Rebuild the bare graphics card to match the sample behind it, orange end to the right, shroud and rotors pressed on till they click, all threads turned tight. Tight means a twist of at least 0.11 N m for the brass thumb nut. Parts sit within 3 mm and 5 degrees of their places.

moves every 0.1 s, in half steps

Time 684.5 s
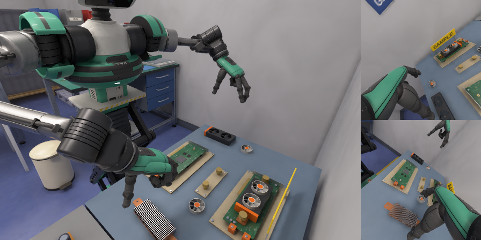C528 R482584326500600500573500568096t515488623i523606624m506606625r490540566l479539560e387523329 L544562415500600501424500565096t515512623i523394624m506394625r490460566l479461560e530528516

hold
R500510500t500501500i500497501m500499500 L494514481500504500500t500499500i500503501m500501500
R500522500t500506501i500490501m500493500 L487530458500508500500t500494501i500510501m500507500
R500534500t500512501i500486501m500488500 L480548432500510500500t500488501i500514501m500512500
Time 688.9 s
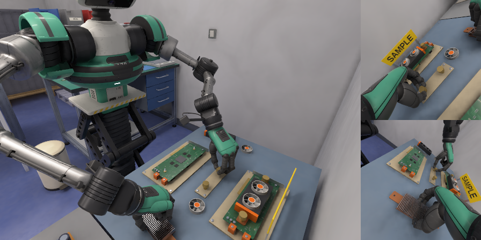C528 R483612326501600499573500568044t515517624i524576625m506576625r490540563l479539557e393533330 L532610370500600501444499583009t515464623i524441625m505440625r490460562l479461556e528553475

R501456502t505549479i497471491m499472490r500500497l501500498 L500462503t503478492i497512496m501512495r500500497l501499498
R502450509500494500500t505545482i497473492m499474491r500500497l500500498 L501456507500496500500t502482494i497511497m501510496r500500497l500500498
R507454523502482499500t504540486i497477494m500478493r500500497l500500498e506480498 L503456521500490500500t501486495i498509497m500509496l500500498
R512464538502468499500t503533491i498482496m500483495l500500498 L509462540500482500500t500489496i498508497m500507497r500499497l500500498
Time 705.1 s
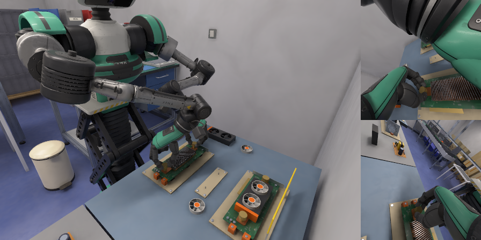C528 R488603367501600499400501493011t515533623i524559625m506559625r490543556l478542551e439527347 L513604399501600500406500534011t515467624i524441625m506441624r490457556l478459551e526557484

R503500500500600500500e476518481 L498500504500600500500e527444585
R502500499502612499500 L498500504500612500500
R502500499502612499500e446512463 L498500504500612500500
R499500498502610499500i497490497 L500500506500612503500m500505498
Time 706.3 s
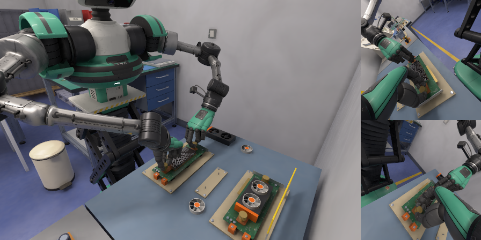C528 R487603367500600500543500590012t515533624i524559626m507560625r490543556l478542551e402530330 L513605399501600501575499567011t516466624i524440625m506439625r490457556l478459551e534538494

R499500498499594498500t501509497m500495498e447458491 L502498499500594503500
R499500498499578498500t501508498 L502500499500580500500
R497502500499570498500i498493498 L502500499500572500500t500489497i498508498e496498432
R497502500499568498500e473500500 L502498499501570502500
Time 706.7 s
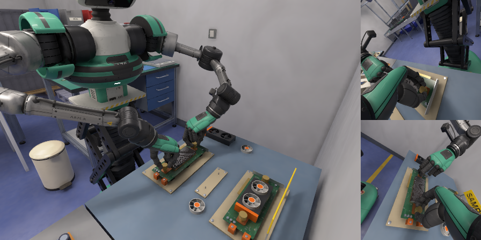C528 R487603367500600500586500551012t515533624i524559625m507560625r490543556l478542551e394522329 L513605399500600500599500513011t516466624i524440626m506440625r490457556l478459551e534540479

R497502500500568500500 L502498499503570500500
R497502500500570500500t501508498 L499500498502572499500t500492497i498507497e489492433
R497502500498578501500 L499500498502580499500t500493498i499506498m500506498
R498502501497592500500t501506498i498494497m500495498 L499500498502592499500t499494498i499505498m500505498e479484425
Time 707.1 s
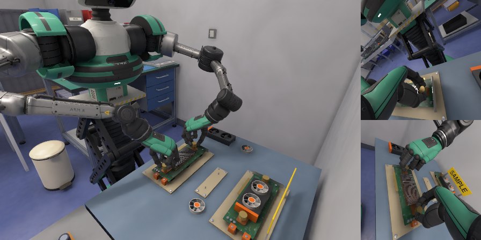C528 R487603367500600501600500503012t515533624i524559626m507560625r490543556l478542551e390528329 L513605399500600500593500462012t516467624i524440626m506440625r490457556l478459551e531539466

R498502501497602500500 L500500497502602499500t499492498i499506498
R498502501497610500500i498494498 L497500497500608500500t499491497m500506497e475480432
R498500501497612500500t502510498i498493498m499494498 L497500497500612500500t500490497i498507498e478464439
R500500503496614501500t503515495i498489496m499491496 L497498497500614497500e482446446
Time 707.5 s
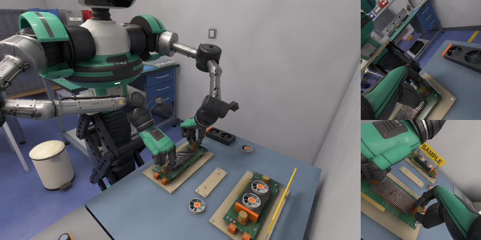C528 R487603368501600501575500434012t515533624i524559625m506560625r490543556l478542551e401537332 L513605399499600500542500409012t516466624i524440626m507440625r490457556l478459551e527534453

R498500501497594503500t503516495 L496498498500594497500t499489497i498508497m499507497e487450461
R497500503498552501500t502514496i498491497m500492497 L497500500502552499500
R497500503498516501500t502512496m500493497
Rt501511496i498492497
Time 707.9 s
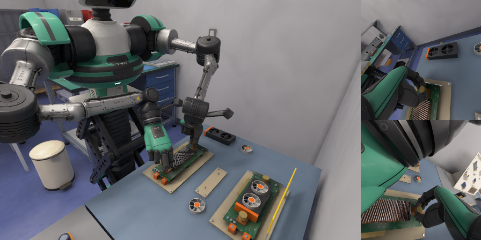C528 R487603368502600500540500408011t515533624i524559625m506560625r490543556l478542551e412543336 L513605399500600500501500400011t516466624i523440625m506440625r490457556l478459551e526528448

Rt501510497m500494497
Rt501509497i498492497
Rt501510497
Rt501511496i498491497m500493497
Rt502513496
R497498503500498500500t501507498i499495498m500496498 L497498500t499494499i499504499m500503499
R498498501500494500500t500501500i500499500m500499500 L499498498500496500500t500499500i500501500m500501500
R498498501500472500500t500499500i500501500m500501500 L499496498500474500500t500501500i500499500m500499500
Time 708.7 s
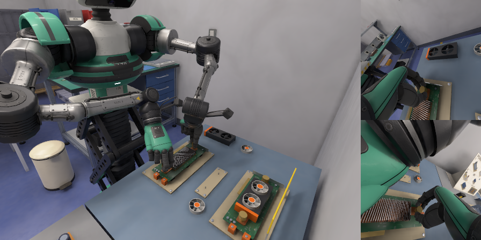C528 R487603368501600500541499409012t515533624i524560625m506560625r490543556l478542551e412543335 L513604398500600501502501400013t516467624i524439626m506439625r490457556l478459551e526528448

R498498501500432500500t500498500i500501500m500502500e446466478 L500498500502432499500t500502500i500499500m500499500e506510513
R497498500500402500500t500498500i499502500m500502500 L500498500500402500500t500502499i500498499m500498499
R496498498500390500500t500497500i499502500m500502500 L501498502500390500500t500503500i500498500
R497500500500388500500t500496500i499506499m500504499r500498502l500499501e417454485 L501500502500388500500t500504500i500495500m500495500r500501502l500502502e527514558
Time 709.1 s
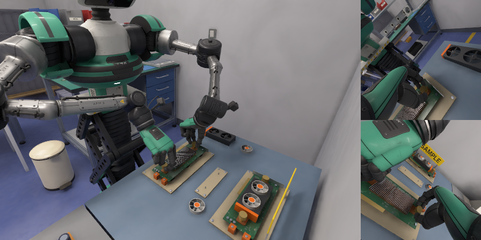C528 R487603368500600500585500447018t515530624i524563626m506563625r490543556l478542551e398536331 L513604398501600501557500418018t516469624i524436625m506437625r490457556l478459551e528531453

R497500500502388499500i500506499m500504500r500498506l500500503 L503500503500390500500t500504501r500502506l500502505
R499498498502396499500r500500505l500499504e469442492 L503500503500398500500r500501504l500501504
R500498497502414499500i500501500r500499503l501497504 L501500504498416501500r500503504l501500502
R502496496502428499500r500500502l501498505 L500498503498430501500m501500500r500502504l500500503
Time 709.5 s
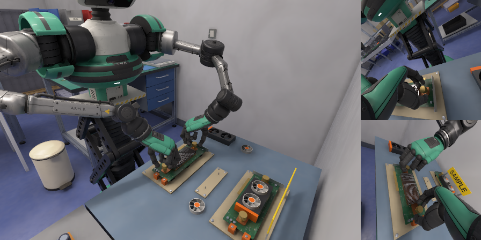C528 R487603368500600499599500516025t515527624i524568625m506567625r490541561l478540555e391525329 L514604399501600501597499476026t515473625i524432626m506433625r490459561l478460555e533532467

R500498497502434499500t500499501r500500502 L500500503498436501500l500500503e514496562
R502498496502436499500r500501503 L500498500500436500500t500500499
R503498497502436499500r500500502l500500502e517514501 L500498503499436498500r500500502l501500502
R502500499500434500500r500500502e515542502 L500500503499434498500
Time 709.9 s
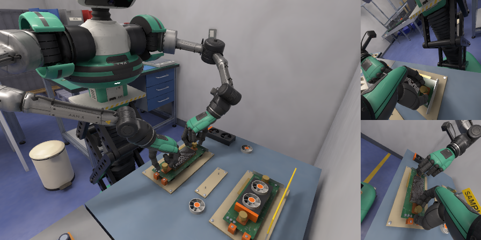C528 R487603367501600499582500557026t515526625i523568625m506567625r490541564l478539559e394522329 L514604399501600501598499521026t516473624i524432626m507433625r490460565l478460558e535532479

R501500502500424500500r500499501 L500500503498426501500r500499501
R501500502500408500500r500499501 L500500503498410501500e502482575
R503496500502400499500 L500500503500402500500
R503498500503408500500 L497500503499410498500
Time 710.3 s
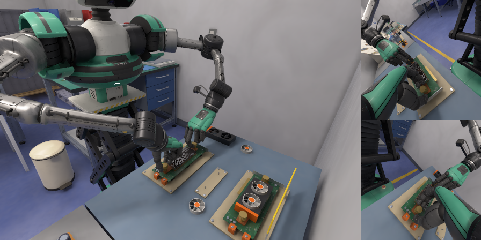C528 R487603367501600499535500594026t515526625i523568625m506567625r490540566l478539560e403530330 L514605399501600501568499573026t516473624i524432626m507433625r490460566l479461559e536528493

R500500500501420502500 L497500503499422498500
R502500499498426501500e568506520 L496498501500428500500
R500500500497428500500 L497498500500428500500e496504522
R503500500497428500500 L497500500500428500500
